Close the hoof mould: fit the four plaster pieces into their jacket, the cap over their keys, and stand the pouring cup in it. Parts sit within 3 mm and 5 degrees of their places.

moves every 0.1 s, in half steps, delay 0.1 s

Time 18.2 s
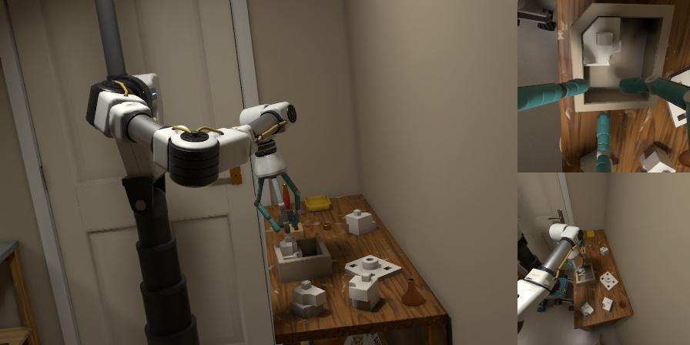C514 R501629605515599492586483453038t500474699i522513700m478513700e457559531

R504502408512600474500t500498500i502501500m499501500
R504502408514600474500
R504502406516600473500t500498500m498501500
R504502406518600471500t500499500
R504502406519598470500t500499500i501501500
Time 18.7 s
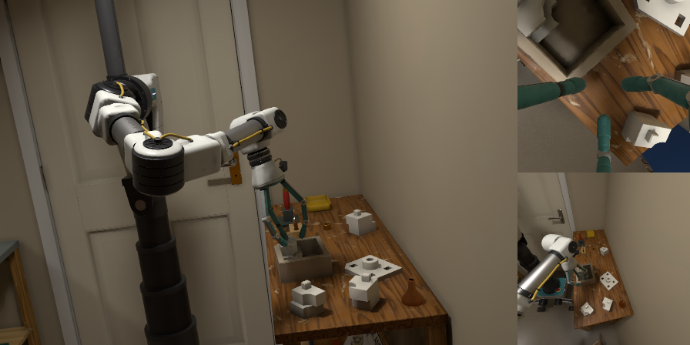C514 R502629586525596487533479408044t500472699i524514700m476514700e441558521

R504502406521598470500t500499500
R504504406525596469500t500498500i502501500m499501500
R504504406527596467500
R504502408529594466500i502501500m498501500
R503502413529590466500t500499500
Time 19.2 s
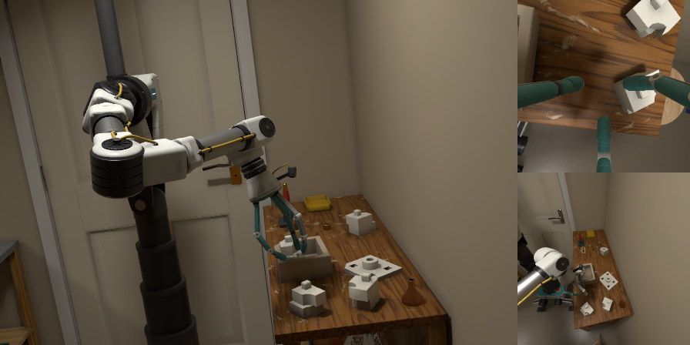C514 R504630567535592482466495406048t500469699i526515700m474515700e423555513

R503502419527582469500
R502502434524568473500
R502500450517550479500
R501498471511532487500
hold
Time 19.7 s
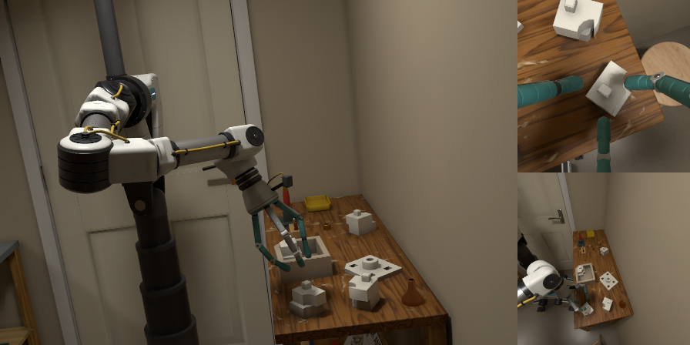C514 R505631552542588478427519434050t500469699i527516700m473516700e410550510

hold
hold
hold
R502502501504500507500i499499500m501500500
R506506499508500517500t500503500i497498500m503499500
R514514497515500529500i495497499m505497499
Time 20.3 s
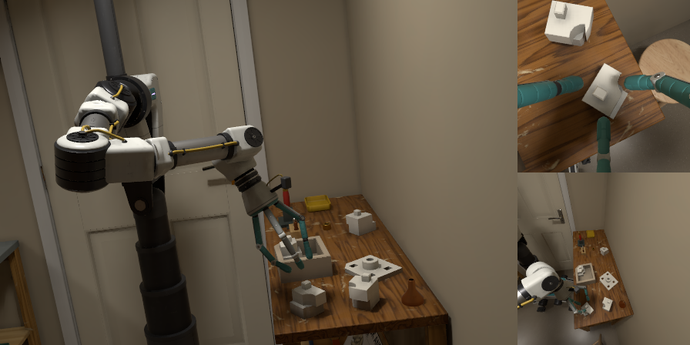C514 R505631551542588478424521438050t500469699i527516700m473516700e409550510

R519522495520502540500t500508498i490494497m510494497
R522526497526502547500t500503500i498499500m502499500
R524528496527502551500t500503500i496498500m503498500
R520530499526502545500t500499501i501501501m499501501e565532523
R516534500520502538500t500501500i498499500m502499500e559528522
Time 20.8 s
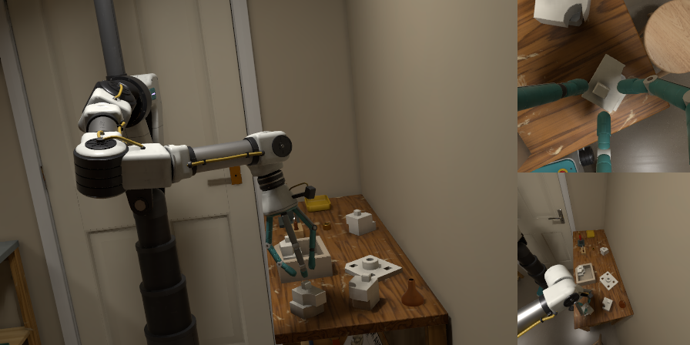C514 R507636550518598490420509441035t500475699i520511699m480512699e418555512

R509536502513500526500t500506498i493496498m507495498
R504536501t500499500i501500500m499500500
R500530502t500504499i495497499m504497499
R498520500t500499502i501501502m499501502
R499510502t500506501i495497501m505498501
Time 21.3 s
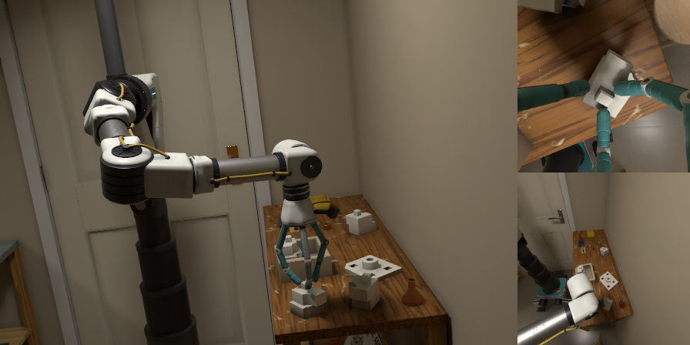C514 R508644550500600500419500442028t500477698i516509698m483510698e427559515

R499504502t500509501i498499501m502499501
Rt500505500i497498501m503498501
R499506502t500505500i496498500m504498500
Rt500500499
Rt500504499i497498499m503498499
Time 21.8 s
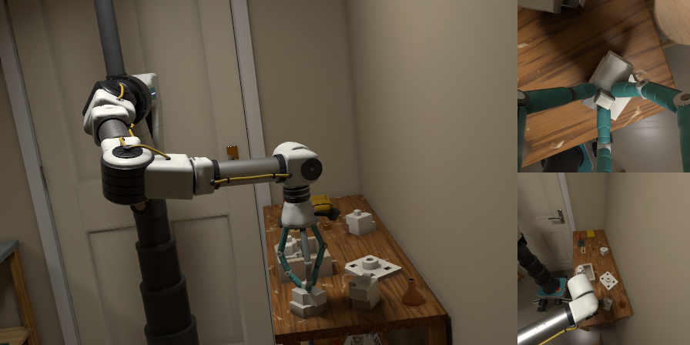C514 R508644550500600500419500442018t500485700i513508699m486508699e427560516

Rt500508497i492495497m508495497
Rt500508498i491495497m510495497
Rt500508497i490495496m511494496
Rt500508497i489494496m512493496
Rt500509497i488493495m513493495
Rt500510497i487493495m514492495
Rt500511496i485492494m515491494
hold
R496494501
R496478501
R496446501
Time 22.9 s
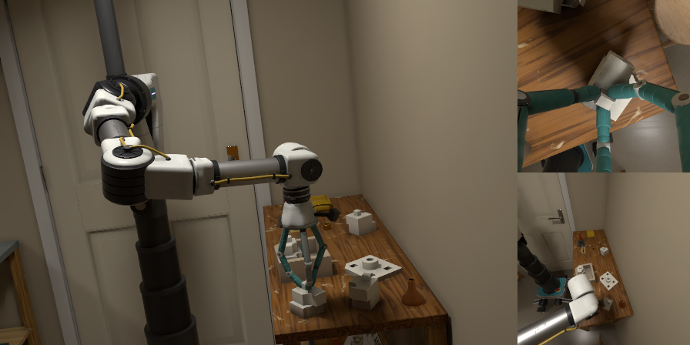C514 R508645550500600500419500442011t500489698i510505698m488506698e427560516

R499408502i484493494m516494494
R497378511500492500500
R494366524500474500500t500507498m517495494
R490380542500448500500
R486412559500424500500
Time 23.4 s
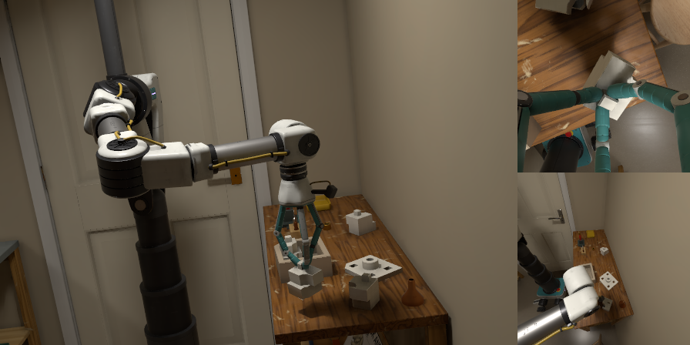C514 R508629551500600500421500439009t500492697i510505698m489505698e427555514

R483446572500404500500i483494494m518495494
R483472580500396500500
R481486583500392500500
R481492583500392500500t500506498i481494493
R479496583500390500500
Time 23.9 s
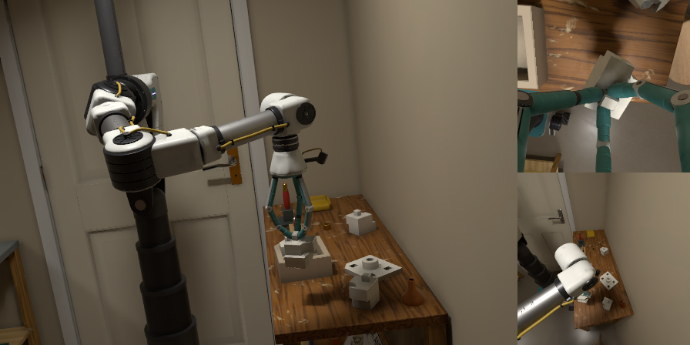C514 R505618564501600500469500405008t500492697i511505698m489506698e431553515

R479498581500390502500
R479498581500390502500i481495493m518495494
R481496583500392500500
R481496583500392500500t500505498m519495493e540502521
R479498583502392500500
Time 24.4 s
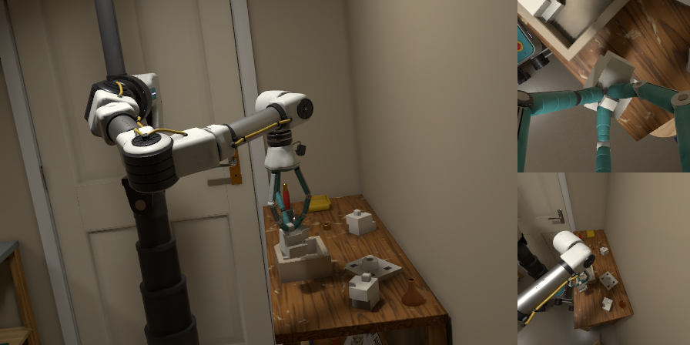C514 R502618580500600500542500409009t500493697i510506698m489506698e439556519

R479500581502390500500t500505499
R479502581502390500500m519495493
R481504581500392500500t500504499m520495493
R482508577500398500500
R484510568500412500500i480495493
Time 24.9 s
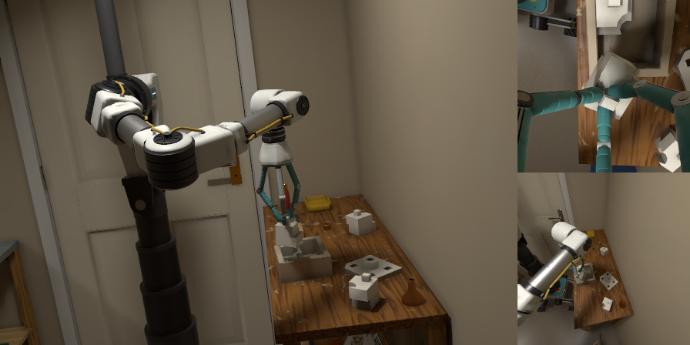C514 R499618596500600501592500462009t500493698i510506698m489507698e448557524

R486510553500430500500m519495493
R490506535502452500500i480496493
R493502520
Rt500503499
R497498505m519496493
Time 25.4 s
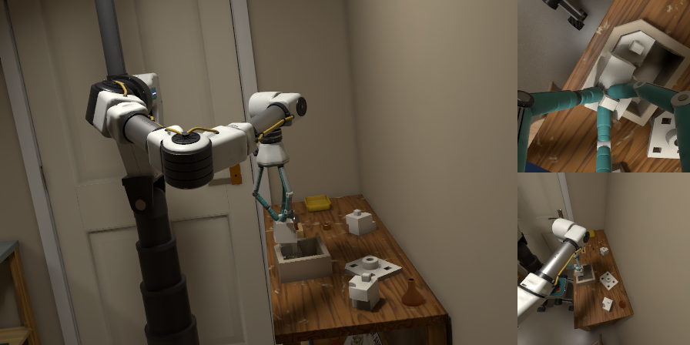C514 R497621605499600501600500507009t500493698i510506699m489507698e454559529

hold
hold
R506502490501504489500
R513510478503506481500t500502499i480496492
R514530474503508479500m520496493
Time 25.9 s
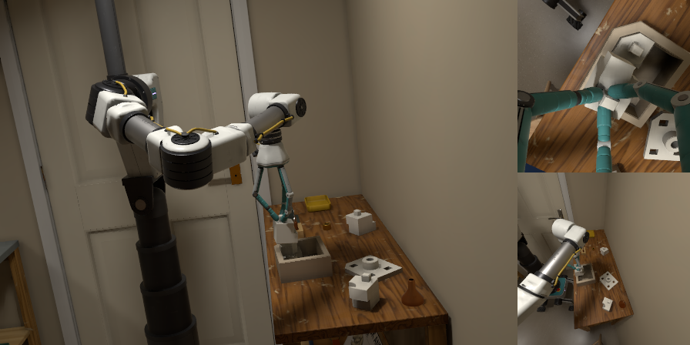C514 R498621605502600501600498508009t500493698i510506699m489507698e454559529

R509546477502506483500
R503552487501504489500m519497493
R498546492
R493536496i480497493m519496493
R493530496
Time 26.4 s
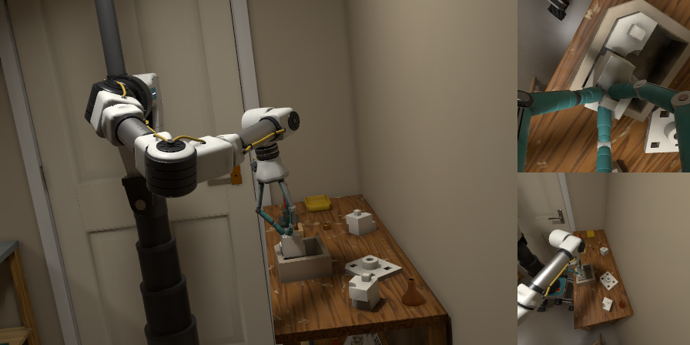C514 R500630601511599502599489504009t500492697i510506699m489507698e446561524

R493526498
R496528499t500502500
R499534502
R499540502
R499538502
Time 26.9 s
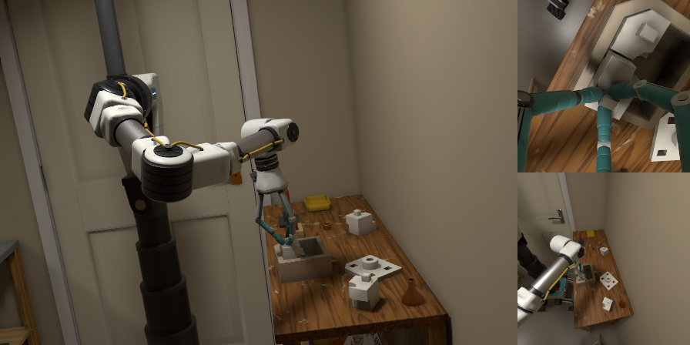C514 R499636600511599503599489504009t500492698i510506699m489507698e444563524

R499530502m520496493
R497518503
hold
hold
Rm519496493
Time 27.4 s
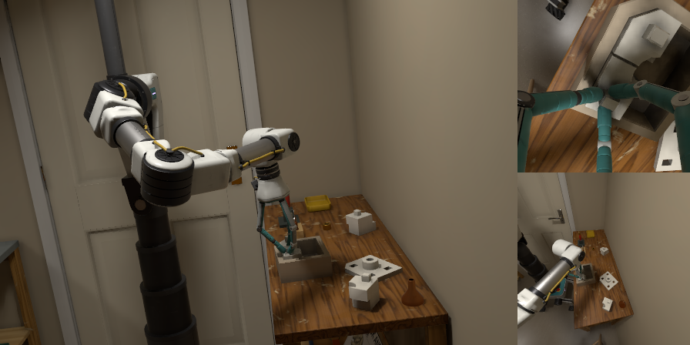C514 R499641600511599503599489504009t500492698i511506699m489507698e444565524

Ri480496492
hold
R499500502t500501500i490498497m510498497
Rt500499500i500500501m500500501
Ri501500500m499500500
Rt500498500i501501500m499501500
Rt500497500i501501499m498501499
Rt500496501i502502500m498502500
Rt500496501m498502500
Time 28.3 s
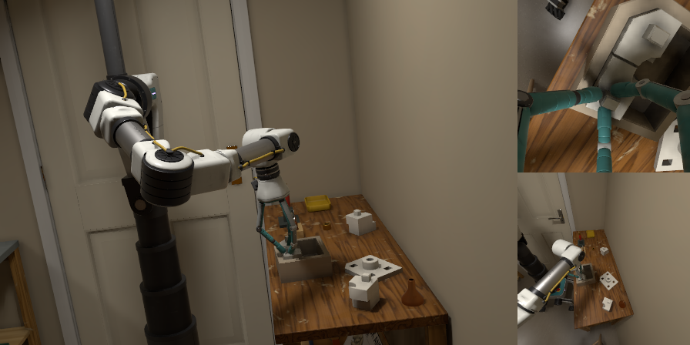C514 R499642600511599502599489504014t500491697i514508699m486509698e444565524

Rt500495501i501501500m499501500
R499494502t500489501i502501500m497501500
R499484502t500487502i502501500m496501501
R499464502t500489502i504502500m495502501
R500438502500502500500t500497501m498501501
R508428515504518499500t500499500i504502500m498501500
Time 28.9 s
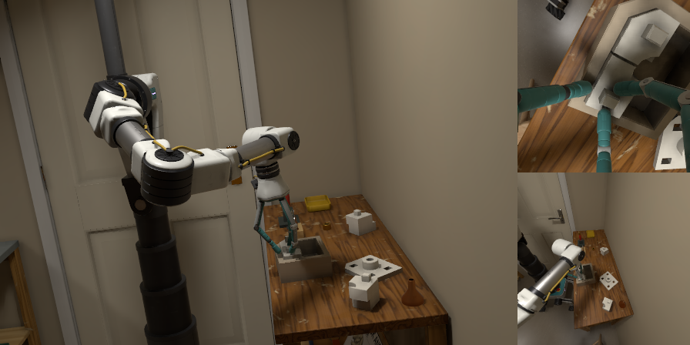C514 R499640600511599503599489504029t500478699i517510699m482511699e444565524

R525432533507544496500
R540450552515570492500t500498500m498501500
R551472564518588491500
R554488569523598492500i501501500m498501500
R555498571525602492500
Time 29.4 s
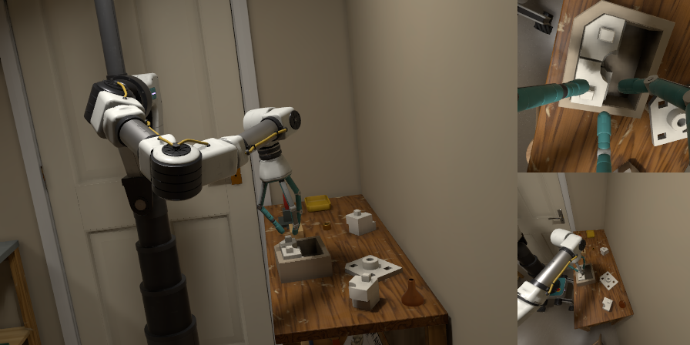C514 R505629606515599505596486474035t500475699i521512699m479512699e449564527

R555500571527602493500t500499500i502501500
R557502570529602493500m499500500
R557500570532600494500t500498500m499500500
R555502571533600494500
R557502570536600495500t500498500i501501500m498501500
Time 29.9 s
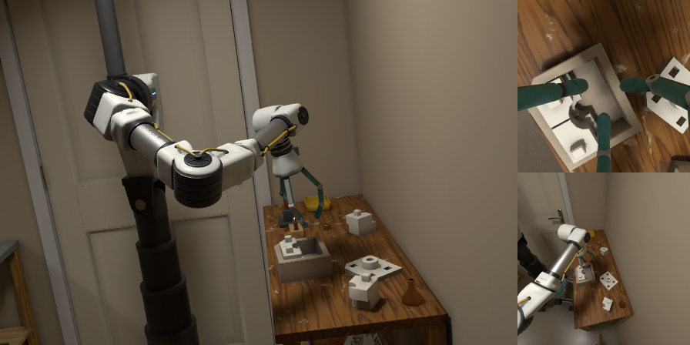C514 R517629620524597509556493417039t500474699i523513699m478513699e458572537

R555502571538600495500t500499500m499501500
R557502570540598496500t500499500i502501500m499501500
R555502573541596498500
R557502572543596500500t500499500m499501500
R557502572546596501500t500499500
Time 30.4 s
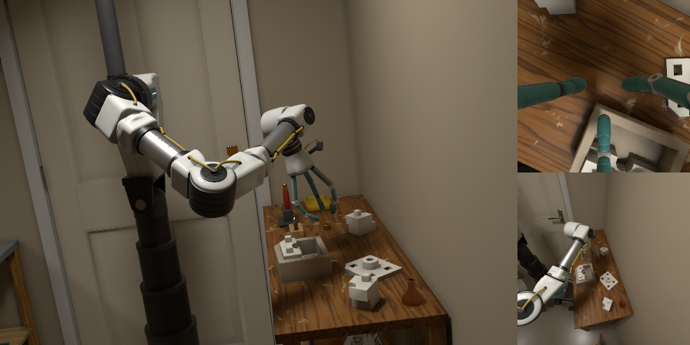C514 R529629633534593513492517402043t500472700i525514699m476514700e463581548

R557502570548594501500t500498500i501501500m498501500
R557502570548594501500t500499500
R557502570550592502500t500499500i502501500e497562579
R557502570552592503500m499500500
R554502569552588503500t500499500
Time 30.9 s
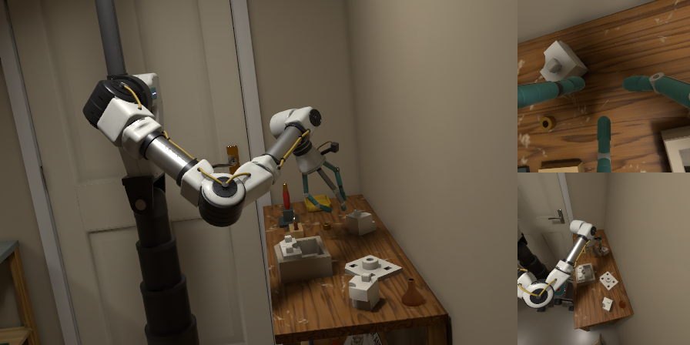C514 R542630647543588517437543435047t500470700i526515699m474515700e465592563

R551502566552584503500t500499500
R543502557546572503500
R534502545536556503500
R522500532525536502500
hold
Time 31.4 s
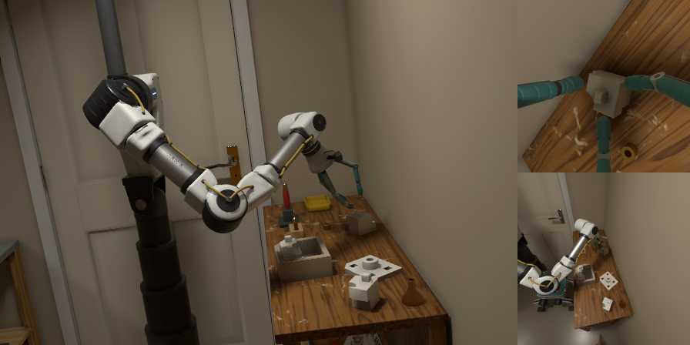C514 R553630659551583520416553493049t500469700i527516699m473515700e464602579

hold
R500498502502504500500
R499498502
hold
hold
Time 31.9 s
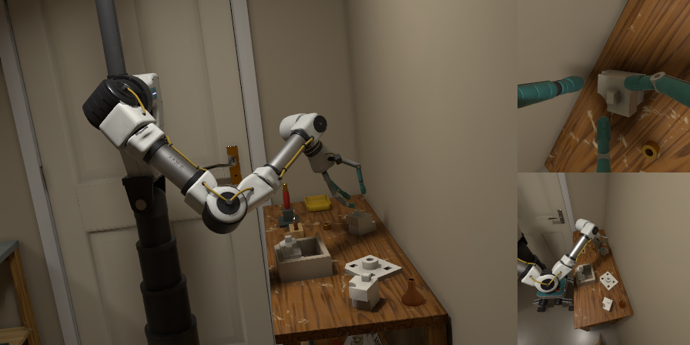C514 R555630661553582521415553504049t500469700i527516699m473515700e463603581

R502502508496498507500t500501500e522480505
R505506513490498519500t500503500i498499500m502499500e547456513
R512512524484500535500t500504499i496498499m505497499e578424532
R518518531479500547500t500508498i490494498m510494497e594406561
R521522536475502556500t500502500i498498500m502499500e599388585
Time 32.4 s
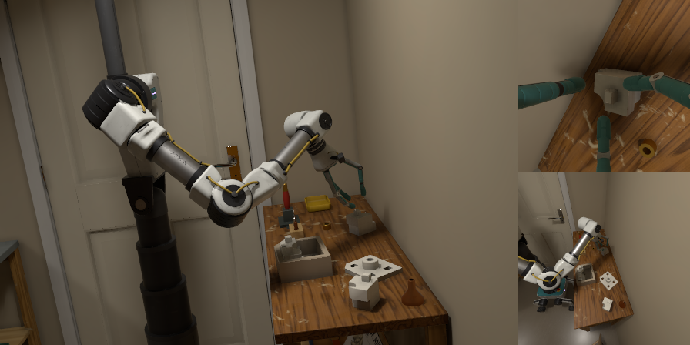C514 R555632662546587518411546502044t500472699i525515699m476514699e469598583

R521524536473502558500t500502500i498499500m503499500e589388608
R520526532476502553500t500499501i501501501m498501501e572398616
R515528527481500546500t500501500i497499500m502499500
R509534518485500532500t500506499i492495498m507495498
R503538512t500503501i499499501m501499501
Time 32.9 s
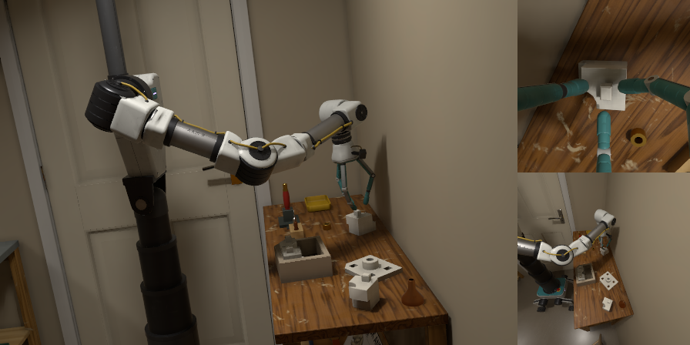C514 R557638667511599503401511498035t500475699i520512699m480511699e486578603

R499534504496500507500t500503500i497498500m504498500
R498524500t500499501i501501502m499501502
R498514500t500505501i497498501m503499501
Rt500509501i497498501m503498501
Rt500506500i496497500m504498500
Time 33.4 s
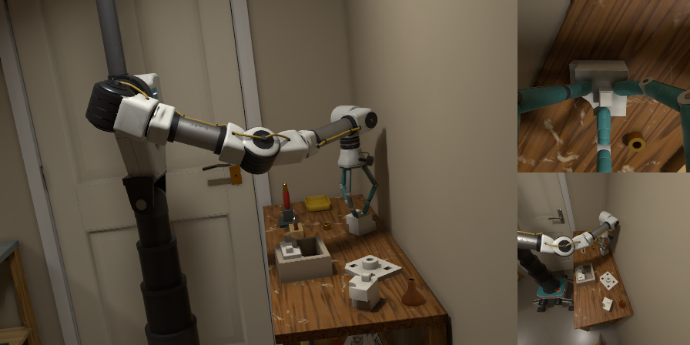C514 R557644668503600500400503498025t500480700i516509700m484509699e487575610

Rt500504500i495497500m505497500
Rt500504499i495498499m504498499
Rt500510497i489494496m509495496
Rt500514494i483490493m515491493
Rt500512495
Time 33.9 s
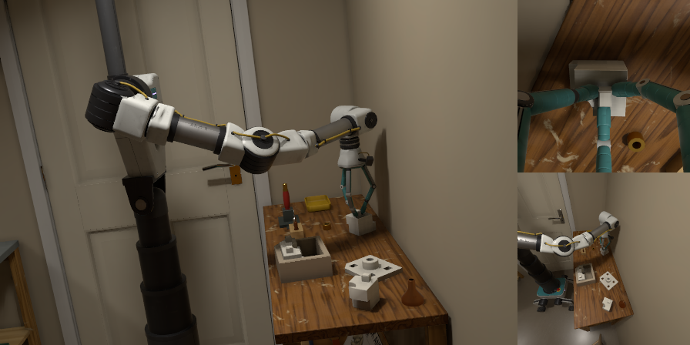C514 R557644668503600500400503498013t500489700i513508699m489506699e487575610

Rt500512496m515491494
Rt500512496
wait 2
R499484502
R499462502e512474491
R499424502t500510496i486491494m512493495
R498390499t500509497i489490496m508496497
R488370486500494500500t500511497i487489495m510495496
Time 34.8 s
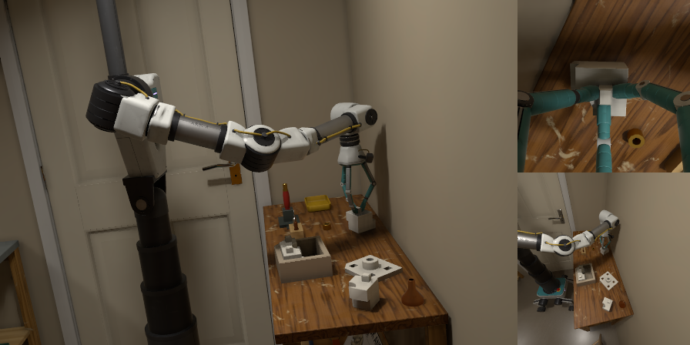C514 R558640669503600500400503498010t500490699i512508699m491505698e488573609

R478368470500486500500t500512496i485488494m512494495
R458394438500470500500t500513495i484488492m512493494e511464411
R440430406499456502500t500512495i486488493m511493495e501468370
R423464381499444502500t500511496i486489494m510494496e489470338
R416486370499438502500t500512495i485487493m511493495e473482332
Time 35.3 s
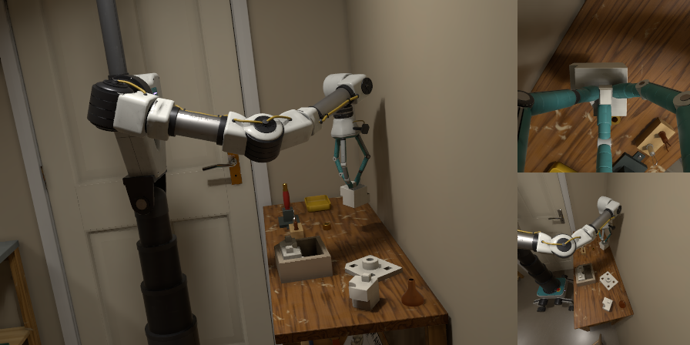C514 R553619661504600500401504485010t500490699i512508699m492505698e491565596

R413494367499436504500e461480335
R411498367499436504500e450480341
R412498369499436504500e440482348
R414500369500436502500e429488357
R414500371500436502500
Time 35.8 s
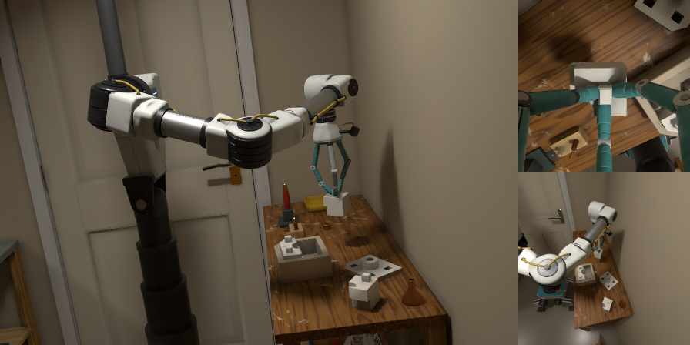C514 R536617635503600501416503446010t500490699i512507699m492505698e483561564

R417502372500438502500
R421506380500442502500
R428510392500446502500
R441514414499456502500i485486493m511494496
R455514437499468502500
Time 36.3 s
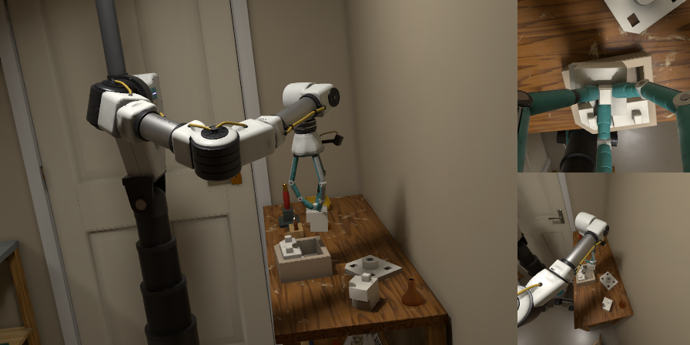C514 R520618611503600503445504417010t500490699i512507699m492505698e466559539

R474510463498480500500
hold
hold
hold
hold
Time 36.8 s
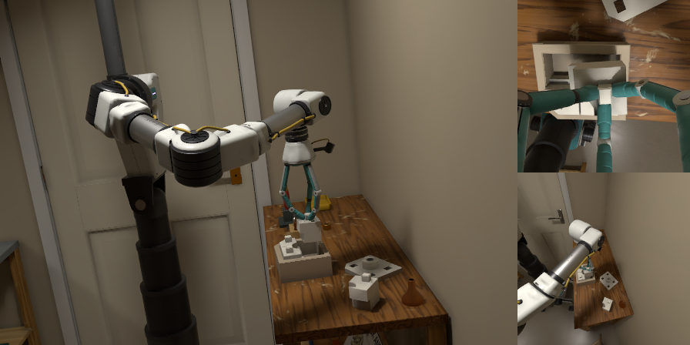C514 R515621602502600502458503409010t500489699i513507699m492505698e459559532

R493512506499508496500
R490530511500512492500
R488546511500514490500
R492550508500512490500
R499544502t501513496i484487492m509493496
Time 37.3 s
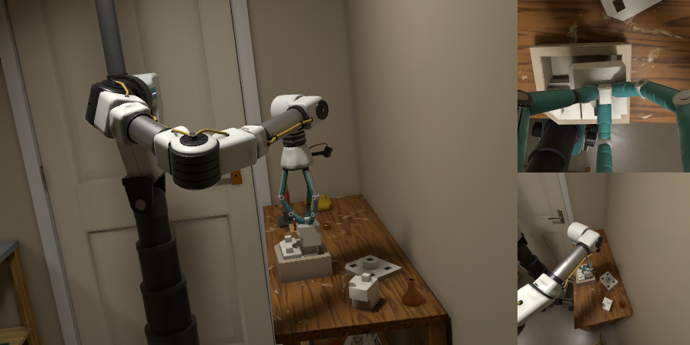C514 R514625603505600502454504411010t500489699i513507699m492505698e457561532

R504536499
R503528497
R503524497
R500524500
R500526502
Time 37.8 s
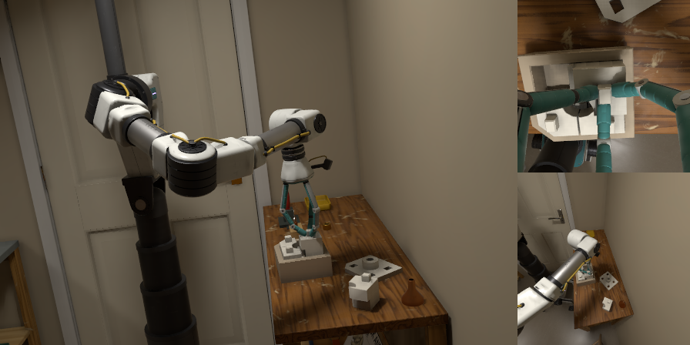C514 R515633602507600501451505413010t500489699i513506699m492505698e455564532

R499532502
R499536502
R497534503i483486492m508494497
R497526503
R499516502
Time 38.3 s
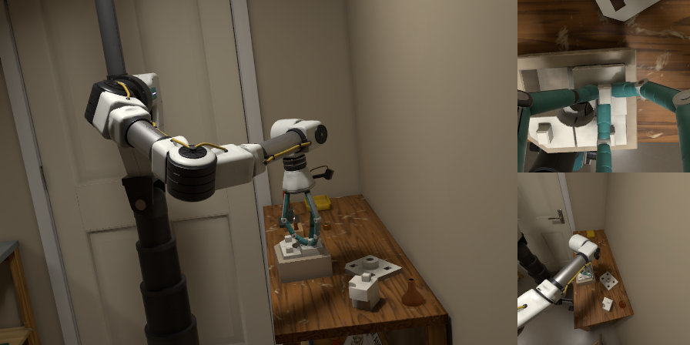C514 R515639602507600501451505413010t500489699i513506699m492505698e455567532

hold
Rt501513495i484487492
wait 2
Rt500506498i492493497m504497499
Rt500500501i500499500m500499500
Rt500499500i501500500m499500500
Rt500499500i501501500m498501500
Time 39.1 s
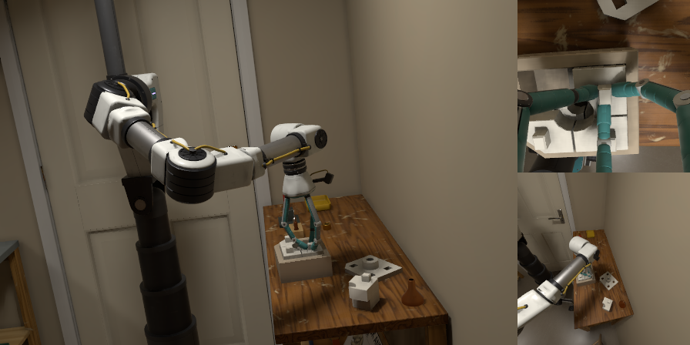C514 R514641602507600501451505413013t500488700i514507699m491505698e454567532

Rt500498499i502501500m498501500
Rt500498500i503501500m497502500
Rt500498500
Ri503501500
R497494503t500496500i505503500m494504501
R497484503t500496500i505503501m492504502
R497468503t500495500i505503500m490506502
R499448502i500501500m494503501
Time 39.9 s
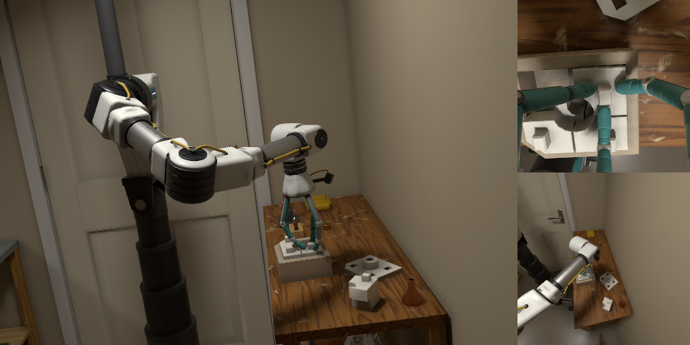C514 R515641602507600501451505413026t500482699i520511699m484509699e454567532

R506436490499496496500t500496500i500501500
R517430467495490489500
R530444439489484482500t500496500i502501500m499501500
R544466413484476475500
R554488396480472470500t500497500i503501500m497501500
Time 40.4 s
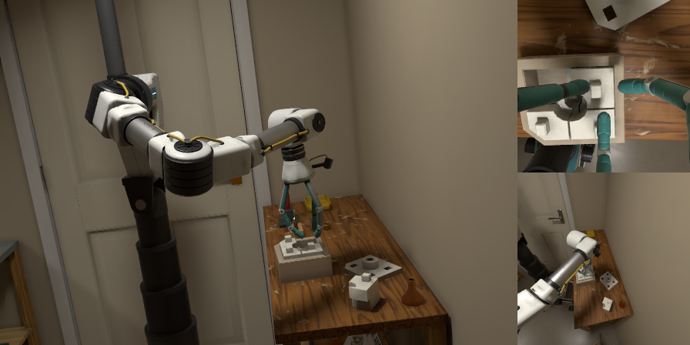C514 R517630598512599500455505411036t500476699i521512699m479513700e453562529

R558500385478468468500t500498500m498501500
R559504382475468467500t500497500i503502500m497502500
R559506382473468467500m498501500
R558506387471470468500t500497500i503502500m497501500
R555506391472472470500
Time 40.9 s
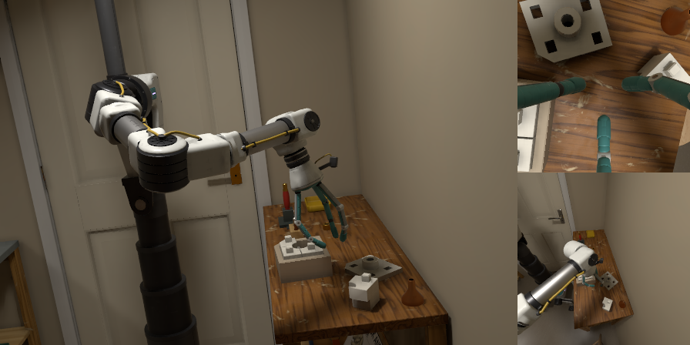C514 R529629575533594490474498403045t500471699i525515699m475515700e442557521

R547504408475476475500t500498500m498501500
R536502429481482480500
R524500455486488487500
hold
hold
